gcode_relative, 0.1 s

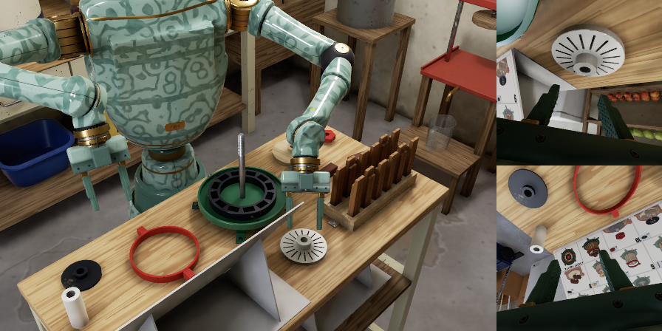R 558 -239 223, 45 3 -89, -6 100 0, 56. L 644 165 76, 64 -30 -71, 42 91 0, 56. Base. Camera 1391 -283 921, -73 30 -61, 39 92 -1

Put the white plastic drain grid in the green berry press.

T1 G91 G1 X14.9 Y-19.6 Z-10.8 A0.1 B-1.9 C0.3 S56.4
T2 G91 G1 X0.6 Y-0.6 Z-0.6
